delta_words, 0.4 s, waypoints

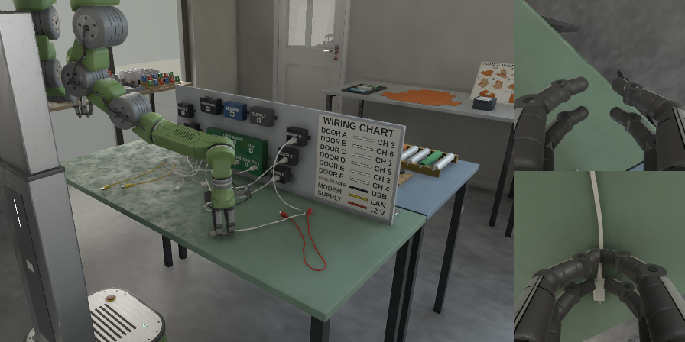R -102 649 1127, 0 100 0, 26 0 -97, 0, tips 19 -3 146, 18 5 146, -18 11 146, -18 -12 146. L -796 479 1908, 1 100 0, -6 0 100, 24, tips 19 20 147, 18 -20 147, -18 -20 147, -18 21 147. Base. Camera 665, 0 37 93, 100 0 0

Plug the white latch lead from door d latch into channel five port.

R right 2 up 45 away 4 ccw 2t500532476i500457464m500455466r500544467 L right 0 tipaway 0 open 1t500501500i500500500m500500501r500500500 B500500500
